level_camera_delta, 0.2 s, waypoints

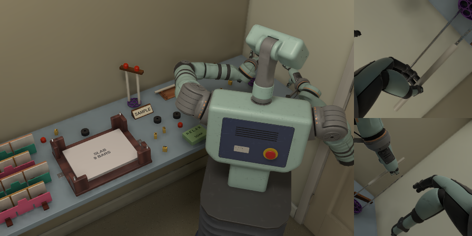R 511 1060 1515, -12 62 78, -19 -78 59, 81, tips 13 -10 103, 18 89 104, 3 90 105. L 378 1027 1659, -15 -4 99, -99 -2 -15, 8, tips 13 -30 105, 20 -50 105, 6 -50 106. Base. Camera 1221, 0 66 75, 100 0 0

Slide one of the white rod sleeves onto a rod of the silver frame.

R500500500 L501543500500500500492t500494498i499502499m500504498 B500500500
